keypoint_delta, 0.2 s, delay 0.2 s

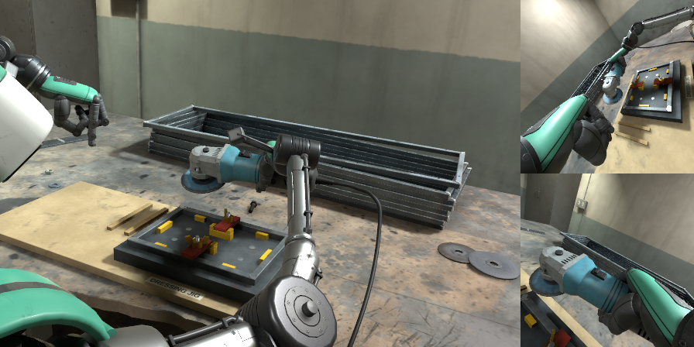R 28 370 940, -24 88 42, 12 -40 91, 19, tips 16 29 121, 20 69 123, 4 58 121, -12 64 120, -27 69 109. L -306 296 913, 23 97 7, -92 24 -31, 0, tips 21 -44 80, 18 -45 124, 6 -44 74, -10 -40 66, -23 -38 60. Base. Camera 500, 2 35 94, 100 -7 0

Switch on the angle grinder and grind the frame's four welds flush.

R502494497496493515492505487t503533486i501481495m500501500r500500500l500498500 L499499498500499501500499501t500500500i499498500m500500500r500500500l500500500 B500500500
